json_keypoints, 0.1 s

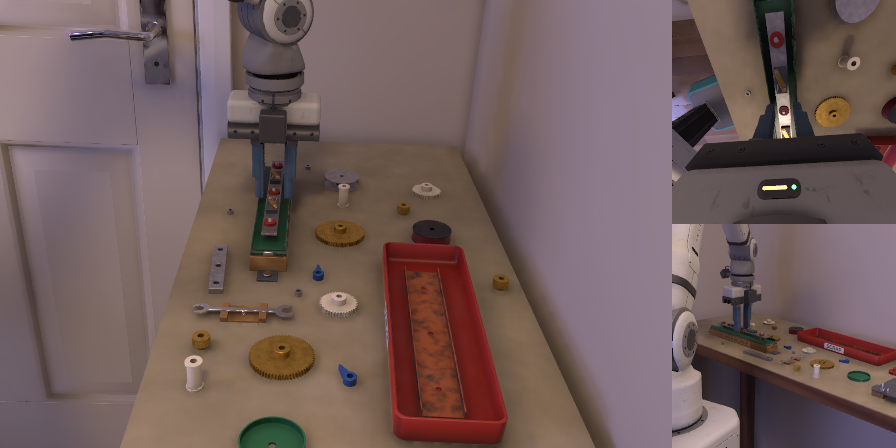R 535 144 50, 0 1 -100, 97 -25 0, 26. Base. Camera 367 -687 444, 26 85 -47, 96 -27 5
{"arm": {"points": [534.4, 143.0, 169.7, 512.7, 149.2, 49.6, 556.9, 137.9, 49.7]}, "base": [0.0, 0.0, 0.000]}

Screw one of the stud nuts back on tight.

{"arm": {"points": [533.4, 143.7, 182.4, 511.5, 149.6, 62.4, 555.9, 139.0, 62.5]}, "base": [0.1, 0.0, 0.000]}
